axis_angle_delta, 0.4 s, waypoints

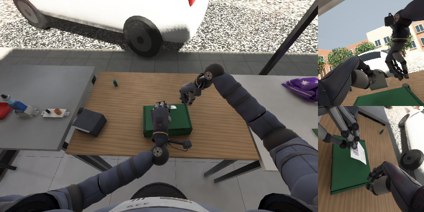R 546 -146 142, -15 -15 -98, 56 80 -21, 7, tips 15 35 125, 21 58 126, 4 58 125, -12 59 122, -27 61 109. L 484 -41 187, 80 -25 -54, -59 -22 -77, 0, tips 15 -38 124, 21 -48 125, 5 -52 124, -12 -58 121, -27 -49 109. Base. Head 0 54. Camera 123 0 706, 58 0 -81, 0 -100 0

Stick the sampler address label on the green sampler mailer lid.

right position: 0.0 0.0 0.0; gripper: 0.8; thumb: 0.0 0.0 0.0; index: 0.0 0.0 0.0; middle: 0.0 0.0 0.0; ring: 0.0 0.0 0.0; little: 0.0 0.0 0.0
left position: 0.7 0.2 -3.0; rotation: -0.70 0.01 0.71 0.7; thumb: 0.2 -0.8 -0.2; index: -0.1 0.4 -0.1; middle: 0.0 0.2 -0.1; little: 0.0 0.0 0.0
base: 0.0 0.0 0.0
head: 0.0 -0.1
